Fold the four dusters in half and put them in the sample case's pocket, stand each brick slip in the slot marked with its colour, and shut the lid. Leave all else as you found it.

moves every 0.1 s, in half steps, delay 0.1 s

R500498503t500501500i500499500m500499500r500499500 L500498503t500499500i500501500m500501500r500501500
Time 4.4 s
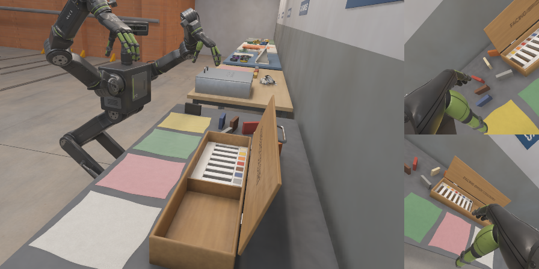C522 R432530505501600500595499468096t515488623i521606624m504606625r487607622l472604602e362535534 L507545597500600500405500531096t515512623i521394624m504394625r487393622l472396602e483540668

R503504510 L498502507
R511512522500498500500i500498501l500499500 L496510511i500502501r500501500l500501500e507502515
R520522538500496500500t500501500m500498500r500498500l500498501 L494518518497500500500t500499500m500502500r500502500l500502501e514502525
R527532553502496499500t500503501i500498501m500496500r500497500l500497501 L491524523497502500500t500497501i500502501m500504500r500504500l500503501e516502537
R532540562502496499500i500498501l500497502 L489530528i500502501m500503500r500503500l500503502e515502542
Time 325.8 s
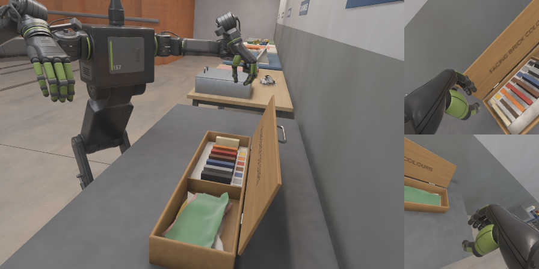C522 R420541414512598487568482429037t515521624i521573626m504573625r487573622l472575610e330530456 L540549518494600502410493542024t515473624i524434625m506433626r490460566l479461560e533528598

B533450500
B535447500
B536446500
B535447500
B534449500
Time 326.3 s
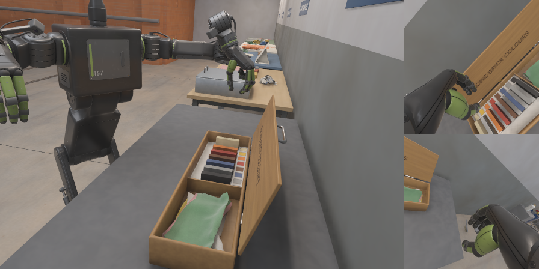C522 R413542380512598488568483429037t515521624i521573626m504573625r487573621l472575610e323530425 L532549485494600503410493542024t515473624i524434625m506433626r490460566l479461560e526528567

B531453500
B526460499
B521468499
B515478500
B508488501
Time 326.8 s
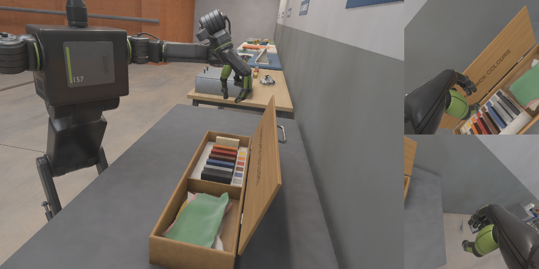C522 R406542353512598488568483428037t515521624i521573626m504573625r487573621l472575610e316530396 L525548458494600503410493542024t515473624i524434625m506433626r490460566l479461560e519528538

hold
hold
hold
hold
hold
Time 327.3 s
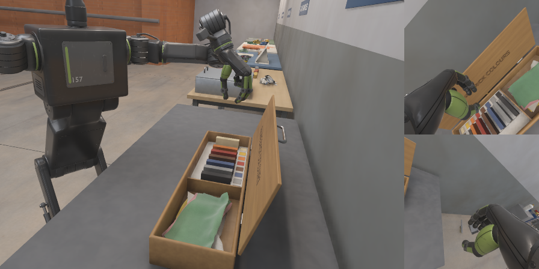C522 R406541354512598487568482429037t515521624i521573626m504573625r487573621l472575610e316530395 L526548459494600502410493542024t515473624i524434625m506433626r490460566l479461560e519528538

hold
hold
hold
hold
hold
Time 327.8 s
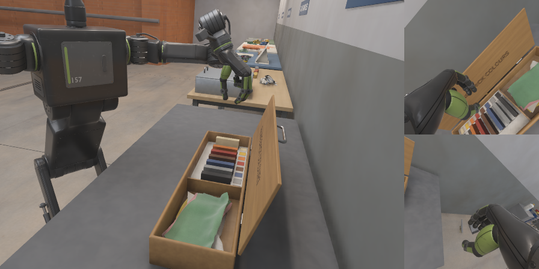C522 R406542353512598488568483429037t515521624i521573626m504573625r487573621l472575610e316530395 L525548457494600503410493542024t515473624i524434625m506433626r490460566l479461560e519527537

B500500503
B502499511
B504497522
B507496534
B509495546
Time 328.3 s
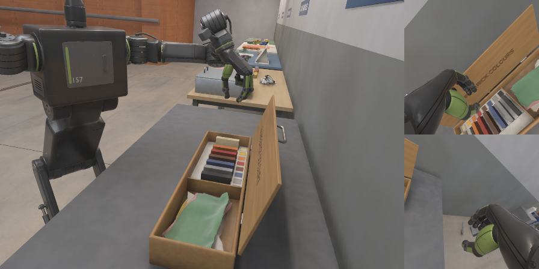C522 R415542352513598488572482433037t515521624i521573626m504573625r487573621l472575610e323530389 L528548464494600502407493537024t515473624i524434625m506433626r490460566l479461560e517527542

B511494556
B512494564
B513493570
B514493575
B515492578
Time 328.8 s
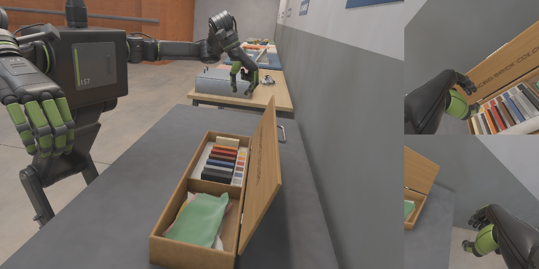C522 R449542354515598492585483449037t515521624i521573626m504573625r487573622l472575610e347530372 L536549487493600501402493516024t515473624i524434625m506433626r490460566l479461560e510528559

B515492579
B515492578
B514493574
B513493570
B512493564
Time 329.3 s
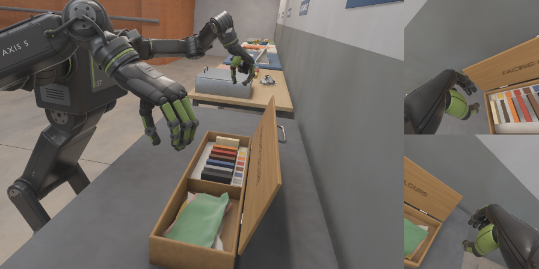C522 R493542368517599496595483475037t515521624i521573626m504573625r487573622l472575610e390530357 L539549520493600499401493488024t515473624i524434625m506433626r490460566l479461560e493527582

B511494556
B509495546
B507497535
B504498524
B502499512
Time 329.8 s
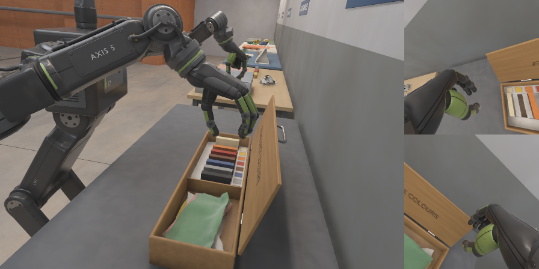C522 R517542383517599499598483493037t515521624i521573626m504573625r487573622l472575610e421530353 L536549541494600498405493471024t515473624i524434625m506433626r490460566l479461560e478527595

hold
hold
hold
hold
hold
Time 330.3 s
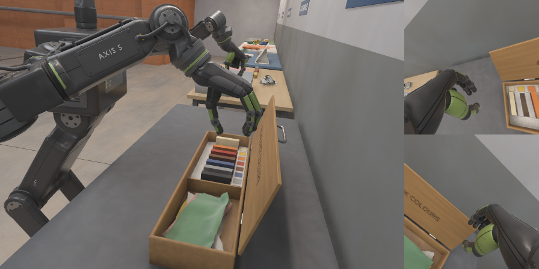C522 R519542384517598499598483494037t515521624i521573626m504573625r487573622l472575610e424530353 L535548542494600498405493469024t515473624i524434625m506433626r490460566l479461560e476527596

hold
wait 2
Rt500498500i500503500m500501500
Rt500490501i501512501m500508501r500493497l501498499
Rt500478501i502520501m501519502r501474482l504481494
Rt500473499i502527499m502528501r502467461l506468478
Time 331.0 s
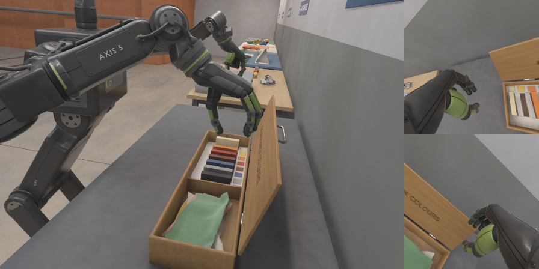C522 R519542384517598499598483494042t515518625i521577626m504575625r488572621l472575609e424530353 L535548542494600498405493470024t515473624i524434625m506433626r490460566l479461560e476527596

Rt501476497i502519498m502526499r503476453l506467457
Ri501511498m501516498r502492464l502484460
Ri501505499l500496474
Rl500501491
Rr500500498l501500496
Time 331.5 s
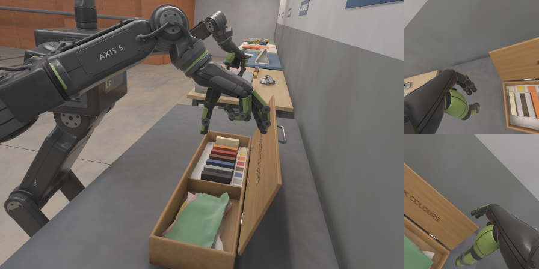C522 R519542384517598499598483494096t515488623i524605625m506606625r490540568l478539564e424530353 L535548542494600498405493470024t515473624i524434625m506433626r490460566l479461560e476527596

hold
hold
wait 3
R503498513500500503500t500502501i500501500m500499500
R507498526500502503500t499504502i500498501m500496500
R513498539501502504500
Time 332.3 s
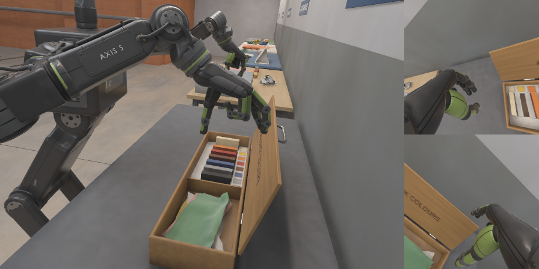C522 R519542385517599499598483494096t515488623i524604625m506606625r490540566l479539560e425530354 L535548542494600498405493470024t515473624i524434625m506433626r490460566l479461560e476527596

R518498548501502507500t500506501i500495501m500495500
R523498554501504510500i500497500m500496500
R524500556501504510500t500506500i500499499m500495500
R526500554501504510500m500495500
R527500553501504510500t500505500i500498498m500495500
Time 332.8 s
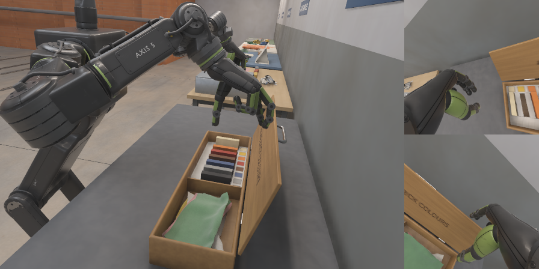C522 R524542397510600500599490491087t515495624i523595627m506599625r490540566l479539560e441532358 L535549542494600498405493470024t515473624i524434625m506433626r490460566l479461560e476527596

R527500553501502510500i500498498m500495500
R529500552499502508500t500505501i500505499m500498500r500500499
R529502549501504507500t500504500i500503499m500496500
R530502548502504509500t500505500i500493499m500495500
R531502545501502510500i500491499
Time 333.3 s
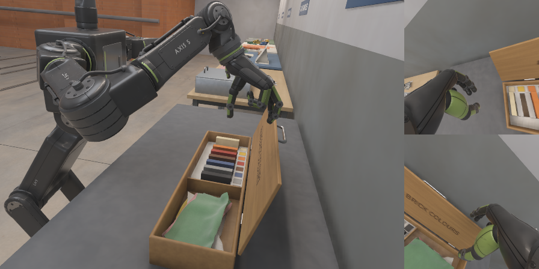C522 R532543411501600500599499488079t515502625i523599626m506593625r491540566l479539560e457532367 L535549542494600498405493470024t515473624i524434625m506433626r490460566l479461560e476527596

R532504544501502510500t500504500i500491499m500495500
R532504544502504509500t500504500m500495500
R532502541501504507500t500504500i500495500m500495500e542486543
R532504541501504507500t500504500i500495500m500495500
R534504539502502509500t500504500i500495500m500495500
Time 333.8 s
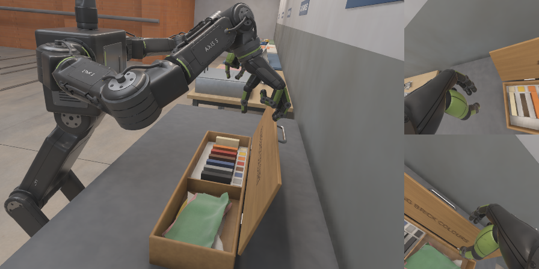C522 R541544422492600501598509485062t515508625i523585625m506585625r491540566l479539560e470530379 L535549542494600498405493469024t515473624i524434625m506433626r490460566l479461560e476528596

R534504539502502509500t500504500i500495500m500495500
R534504537502504509500t500504500i500495500m500495500
R537506537501504507500t500504500i501495500m500495500
R541506536501504507500t500509500i500495500m500495500
R546508532502504509500t500504500i500495500m500495500
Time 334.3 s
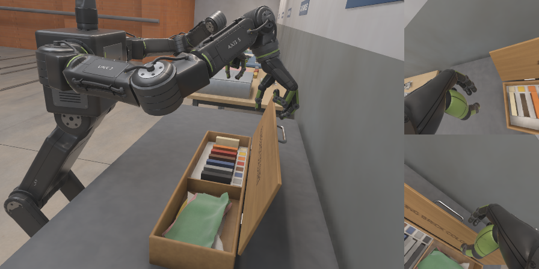C522 R551546433483599503597517482049t515514624i523578625m506578625r491540566l479539560e480527392 L535549542494600498405493469024t515473624i524434625m506433626r490460566l479461560e476528596

R549510529502504509500t500509500i500495500m500495500
R548512522502502509500t500504500i500495500m500495500
R543514516501502507500t500504500i500496500m500495500
R532522507501502504500t500504500i500496500m500496500
R523526502501500504500t500504499i500499500m500499499
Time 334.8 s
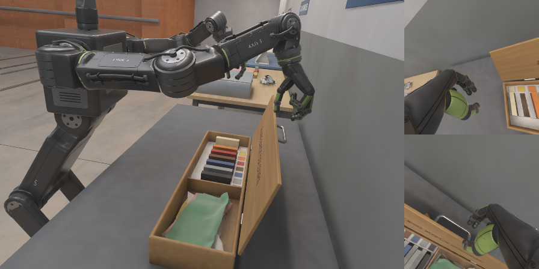C522 R564549440474596505594526480032t515523625i524570625m506570625r491540566l479539560e487522411 L535549543494600498405493470024t515473624i524434625m506433626r490460566l479461560e476528596

R516526497t500504500i500497500m500498500
R509520498501500502500t500505499m500497500
R502512496t499501500m500498500
R497502497500500500500t500505499i500497499m500498499l500500499
Rt500499500i501500500m501500500l500499500
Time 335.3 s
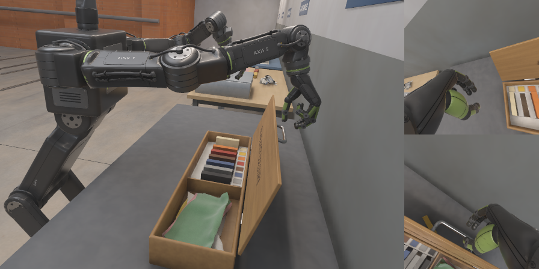C522 R569555440471596506593529480023t515528624i523566625m506566625r491540566l479539560e489522419 L535549543494600498405493470024t515473624i524434625m506433626r490460566l479461560e476528596

Ri500501500l500500501
Ri500501501m500501501r500500501l500500501
hold
hold
R495500497
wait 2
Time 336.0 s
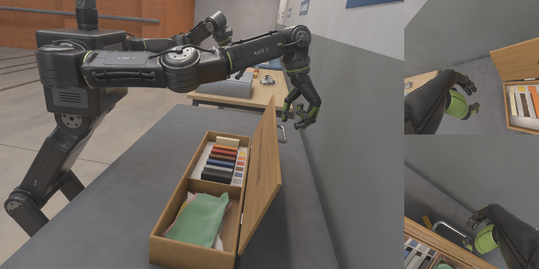C522 R569555440471596506593529480024t515528624i524566626m506567625r491540566l479539560e489522418 L535549543494600498405493470024t515473624i524434625m506433626r490460566l479461560e476528596

hold
R496500498
R499504498
R499508498
R497510497
R499510496
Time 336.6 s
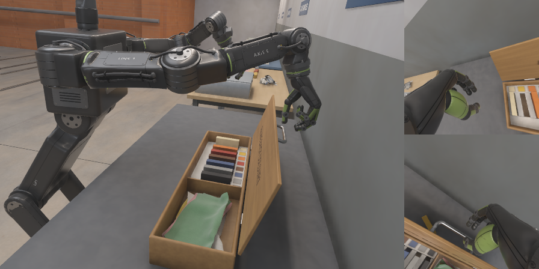C522 R569556440471596506593529480024t515528624i524566626m506567625r491540566l479539560e489523419 L535549543494600498405493470024t515473624i524434625m506433626r490460566l479461560e476528596

R499510496
R496510498
R496510498
R493510498
R492508499
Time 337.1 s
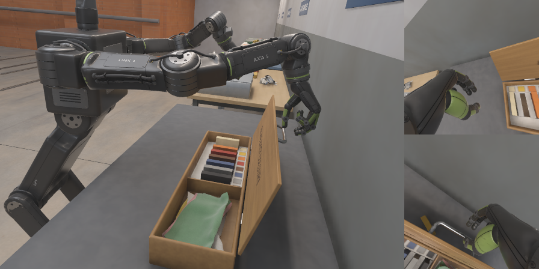C522 R570559440471596506593529480024t515528624i524566626m506567625r491540566l479539560e489525418 L535549543494600498405493470024t515473624i524434625m506433626r490460566l479461560e476528596

R492508499
R493508498
R493510498
R493510498
R492508499
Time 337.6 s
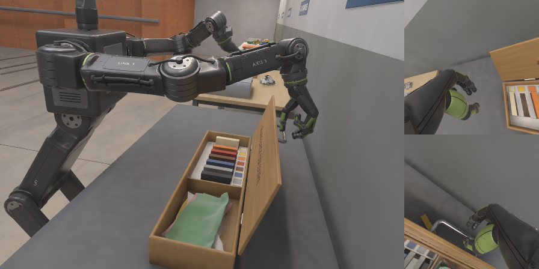C522 R568563440471596506593529480024t515528624i524566626m506567625r491540566l479539560e489528416 L535549543494600498405493470024t515473624i524434625m506433626r490460566l479461560e476528596

R492508499
R492510499
R493510498
R494508500
R494508500
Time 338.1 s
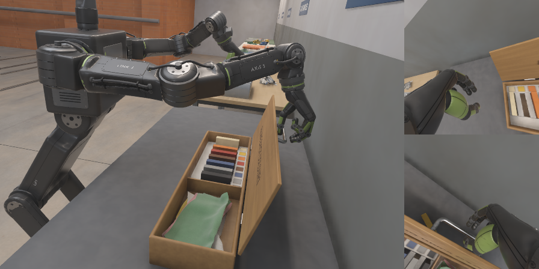C522 R567565440471596506593529480024t515528624i524566626m506567625r491540566l479539560e488530414 L535549543494600498405493470024t515473624i524434625m506433626r490460566l479461560e476528596

R493508498
R493506498
hold
Rt500499501
hold
Rt500502501i500495500m500496500
Rt500506500m500495500
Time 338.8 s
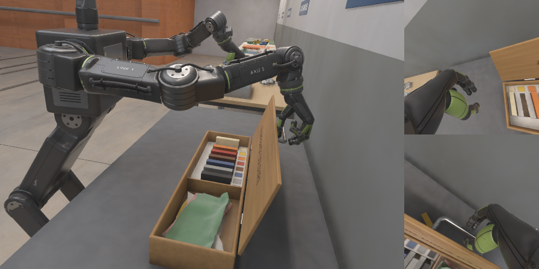C522 R567567440471596506593529480024t515527625i524566626m506567625r491540566l479539560e488531413 L535549543494600498405493470024t515473624i524434625m506433626r490460566l479461560e476528596

Rt500503500i500497500m500497500
Rt500507498i500497499m500497499r499500499l500500499
Rt501511497i499494498m500495498r500500497l500500497
R496496498t501515495i499492497m500493497r500500497l501500497
R493496498t501516495i499493498m500494498r500500497e500492497
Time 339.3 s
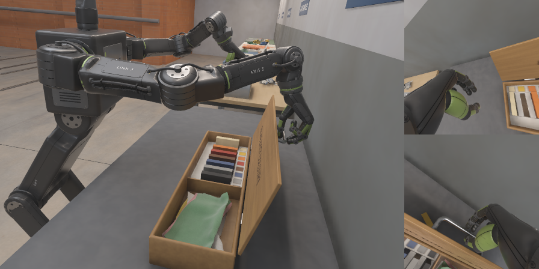C522 R567567441471596506593529480010t515534624i523558624m506559624r490540565l479539558e488532413 L535549543494600498405493470024t515473624i524434625m506433626r490460566l479461560e476528596

Rt501515495m500496498r500500497l501501497
Ri499495499r500500497
Ri499494498m500496498r500500497
Rt502514495r500500497l500500498
Rl500500498
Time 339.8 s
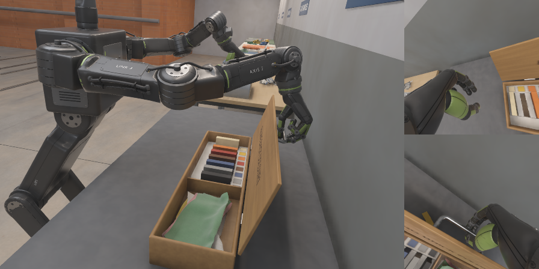C522 R566567441471596506593530480004t515537623i523556624m506557623r490540561l479540555e488531412 L535549543494600498405493470024t515473624i524434625m506433626r490460566l479461560e476527596

Rr500501497l500500498
Rm499496499l500501498
hold
Rr499501499
hold
Rr499501499l500501499
hold
R496494498
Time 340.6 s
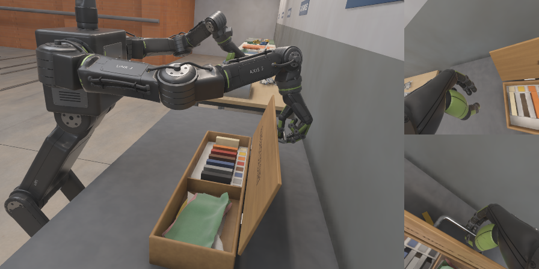C522 R566567441471595506593530480004t515537623i523556624m506556623r490541557l478541552e488531412 L535549543494600498405493470024t515473624i524434625m506433626r490460566l479461560e476527596

R492490499499500496500r500502499
R483486502499500493500
R471482504499500493500t501513496i499493498m500495498
R463478506499500490500
R457478508498500489500
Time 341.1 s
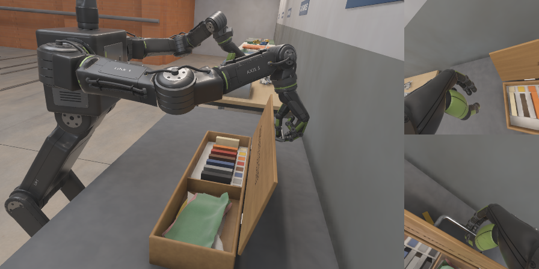C522 R562566441475597505595525480004t515538623i523557625m506557624r490543555l478542551e485533404 L535549542494600498405493470024t515473624i524434625m506433626r490460566l479461560e476527596

R454478508498500489500i498491497m500493497
R453480509498500491500
R451484508498500491500
R451486508499500493500t501515495
R453488509499500493500
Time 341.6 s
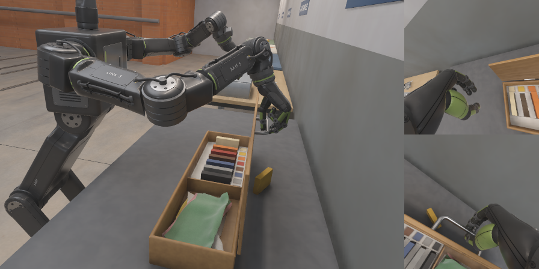C522 R551563444484599503597516479004t515537624i523555625m506556624r490543555l478542551e481536396 L535549543494600498405493470024t515473624i524434625m506433626r490460566l479461560e476527596

R453490509499500493500
R450494509499500493500
R450496509498500494500
R453498509498500494500e490504485
R460498508498500494500e491502487
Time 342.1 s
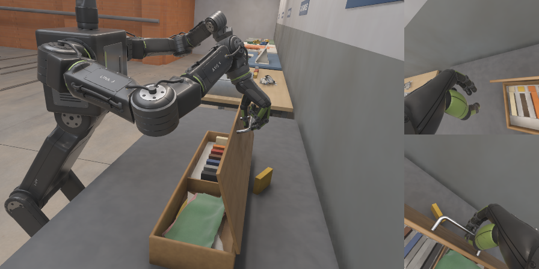C522 R539563446492600502597509479004t515537624i523555625m506556624r490543555l478542551e478539390 L535549542494600498405493470024t515473624i524434625m506433626r490460566l479461560e476527596

R466498506499500496500e492502488
R475498505
R484496503
hold
hold
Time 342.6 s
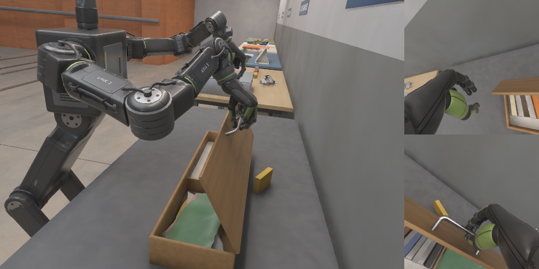C522 R532564448495600501598505479004t515536624i523555625m506556624r490543555l478542551e476540387 L535549542494600498405493470024t515473624i524434625m506433626r490460566l479461560e476527596

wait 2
Rm499495498
hold
R497492503
hold
R497492500502500499500
hold
R496494501
R494498502499500498500
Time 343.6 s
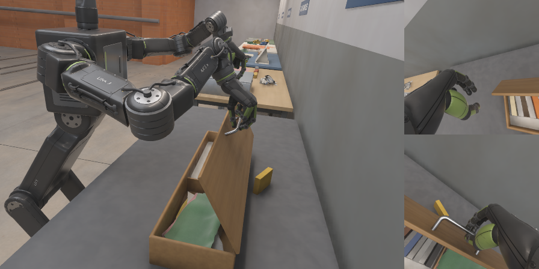C522 R532564448495600501598505479005t515536624i523556625m506556624r490543555l478542551e476540387 L535549542494600498405493470024t515473624i524434625m506433626r490460566l479461560e476527596

R490502503
R483506504
R475510505
R468514506500500500500
R464516507
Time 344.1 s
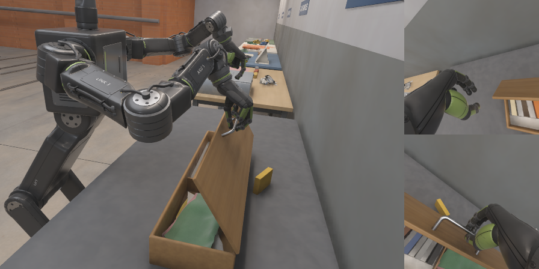C522 R528566449496600501598504479004t515537624i523555625m506556624r490543555l478542551e475541387 L535548542494600498405493470024t515473624i524434625m506433626r490460566l479461560e476527596

R462518509499500498500
R462518509t503516495i499492497m500494498
R462520509
R464520507502500499500
R464524507
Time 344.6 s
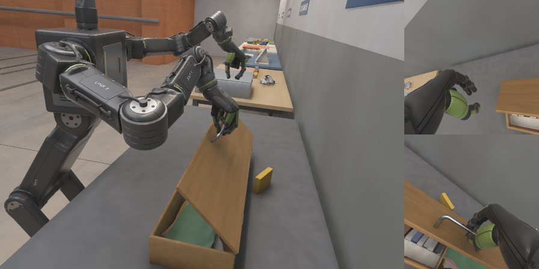C522 R519571451497600501598503479001t515539624i523555625m506556624r490543555l478542551e473545385 L535549542494600498405493470024t515473624i524434625m506433626r490460566l479461560e476528596

R467524507499500498500i498490496m500493496
R468524506
R468528506
R471528506e494512500
R477522504499500498500
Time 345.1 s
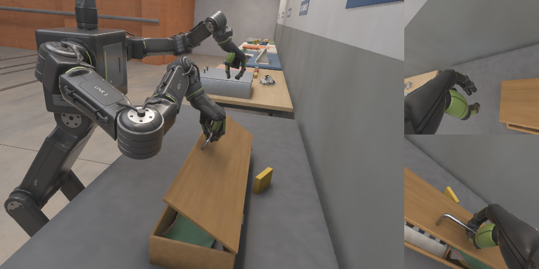C522 R511579453498600501598502479000t515542623i523553624m506553623r490543555l478542551e471550384 L535549542494600498405493470024t515473624i524434625m506433626r490460566l479461560e476527596

R484514503
R489510502
R493504501
hold
hold
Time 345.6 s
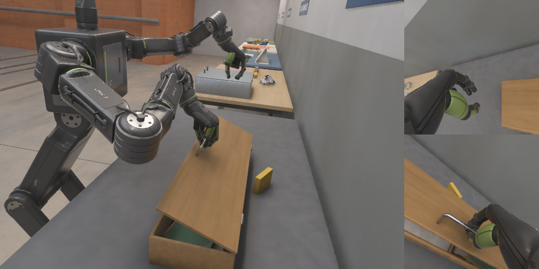C522 R507584453499600500598501479000t515542623i522553624m506553623r490543555l478542551e470552384 L535549542494600498405493470024t515473624i524434625m506433626r490460566l479461560e476527596

L509504489500506500500t500501500i500499500
L523512478500512500500i500498500m500499499
L532520464502518499500
L540524455500524497500t500502500
L545530445500528497500m500499500
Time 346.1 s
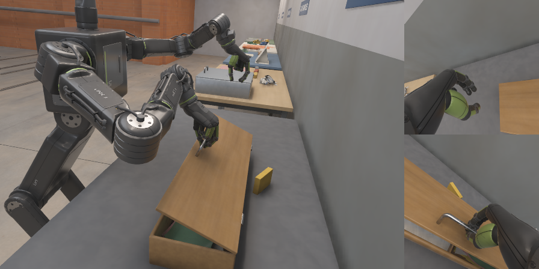C522 R507584453498600500598502479000t515542623i522553624m506553623r490543555l478542551e470552384 L540551538493600498403493477026t515473624i524432625m506433625r490460566l479461560e479529593

L545534442500528497500i500499500m500499500
L543536439502528496500
L541538438502530496500t500501500i500498500m500499500
L537538436499528496500i500499500
L533538434499528496500t500501500i500499500m500499500
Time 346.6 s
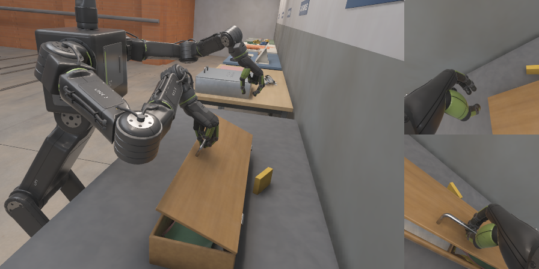C522 R507584453498600500598501479000t515542623i522553624m506553623r490543555l478542551e470552384 L553562521495600501400495506029t515475624i524431625m506431625r490460566l479461560e487534580

L528540434499528496500
L525540434499526496500t500501500i500499500m500499500e519514457
L522542431497526497500
L520544428497528497500t500502500i500499500m500499500
L515548426499526496500m500499500
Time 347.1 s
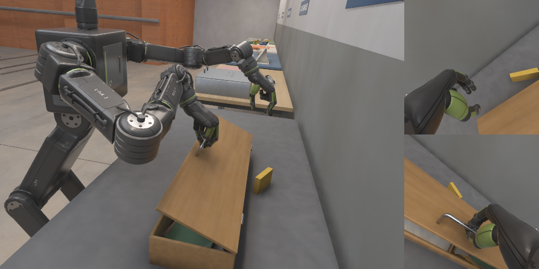C522 R507584453499600500598501479000t515542623i522553624m506553623r490543555l478542551e470552384 L560572505497600501404497528031t514476624i524430625m506430625r490460566l479461560e492538571

L511548424499526496500i500499500m500499500
L507548423499524496500
L504546422499524496500
L500546423499522498500
L497546426499518498500
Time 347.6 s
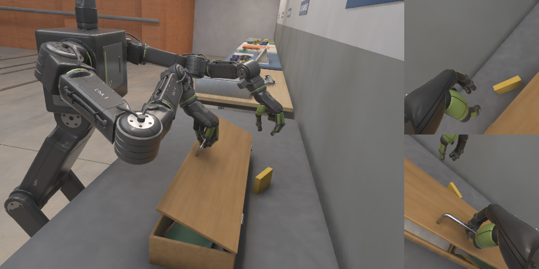C522 R507584453499600500598501479000t515542623i522553624m506552623r490543555l478542551e470552384 L564587482500600500415499552034t514478624i524429625m506429625r490460566l479461560e495546552

Rt501510496i499491497m499496499 L492542433500514497500
L492536441500512497500
L492524457499510498500
L492518472
L494506487500502500500
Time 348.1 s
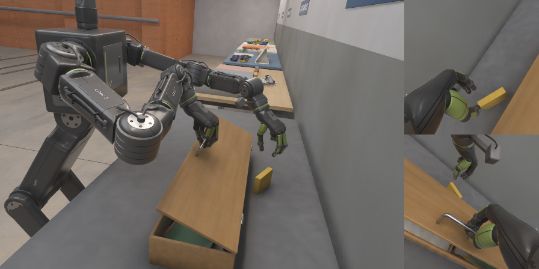C522 R507584453499600500598501479000t516542623i523552624m506552623r490543555l478542551e470552384 L563597467500600500422500562034t514478624i524429625m506429625r490460566l479461560e495550540

L496500495
hold
hold
L496506501499500498500e500498500
L495516497497500497500
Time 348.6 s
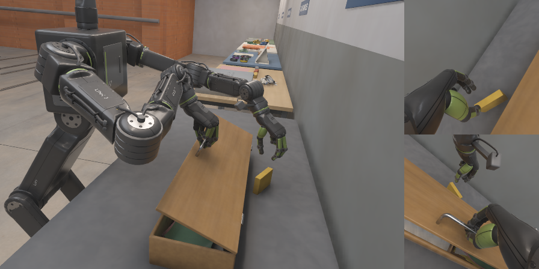C522 R507584453498600500598502479000t516542623i523552624m506552623r490543555l478542551e470552384 L563597465500600500422500562034t514478624i524429625m506429625r490460566l479461560e495550539

L495528494496502495500
L492538494t501498500
L493544495497500497500t501500500i500501500
L495546497t501499500i500499500
L494546500i500501500m500501500
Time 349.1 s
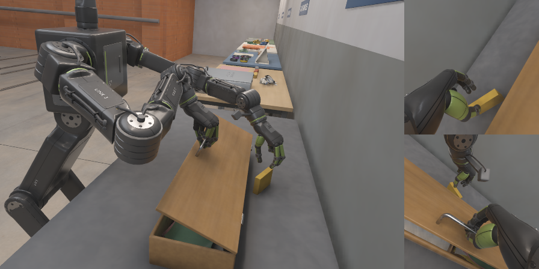C522 R507584453498600500598502479000t516542623i523552624m506552623r490543555l478542551e470552384 L562606464502600498422503563033t515477624i524429625m506429625r490460566l479461560e494554539

L496538501t500499500i500499500m500500501
L497528503t500495499i500502500m500502500r500500499l500500499
L498518501t499500500i500499500m501500500r500500501l501500500
Rt500511496i498490496 L498508501t500501500i500501500m500501500r500500501
Li500501500r500500501
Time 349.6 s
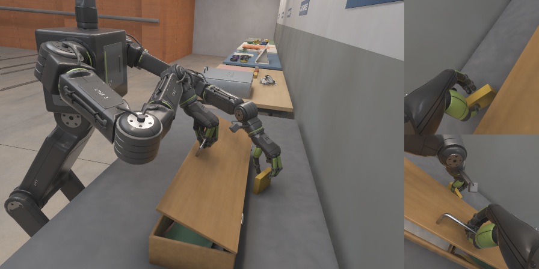C522 R507584453498600500598502479000t516542623i523552624m506552623r490543555l478542551e470552384 L562616463503600498422504563029t515474624i524429625m506430625r490460566l479461559e492558536

hold
Lt500498500m500501500r500500499
Lt500493499i500502500m500504499r500500498l500500498
Lt500495500i500504500m500506500r500500499l499500500
Lt500496500i500504500
Lt500498500i500504500m500505500r500500501l500500501
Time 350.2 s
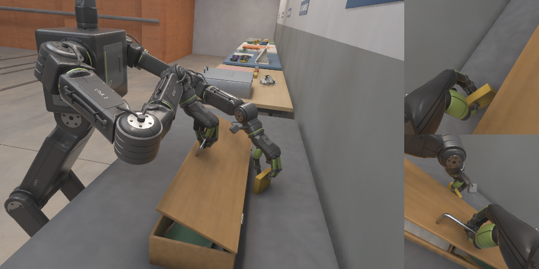C522 R507584453498600500598502479000t516542623i524552624m506551623r490543555l478542551e470552384 L562616463503600498422504563023t515471624i524433625m506435625r490460565l479461559e492558536

Lt500497500i500504500m500505500
Lt500497500i500504500m500505500
R497494503 Lt500502500i500504500m500500499
Li500505500m500500499
Lt500498500i500501500m500503499
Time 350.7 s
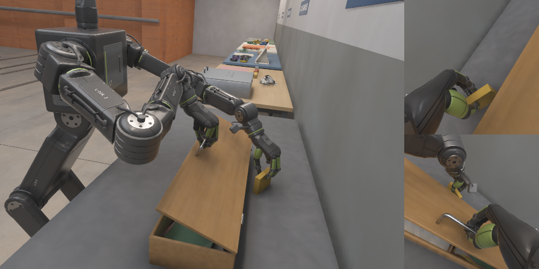C522 R507584453498600500598502479000t516542623i524552624m506551623r490543555l478542551e470552384 L562616463503600497422504563019t515471624i524438625m506438625r490460566l479461560e492558536

Lt501487497i499504498m500507498r500500499l500500499
Ri496489495 Lt502478494i498508497m499511496r500500497l501500497
Lt502474490i498512495m499513494
Lt502476491r500500497
Lt502476491m499514494r500500497l501500497
